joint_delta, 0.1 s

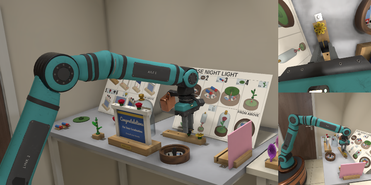R joints 11 25 82 0 73 -103, 878 -152 53, 0 0 -100, -100 -4 0, 26. Camera -245 -1061 595, 67 70 -25, 71 -70 -9

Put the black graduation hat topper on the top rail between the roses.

R496481489506531513496
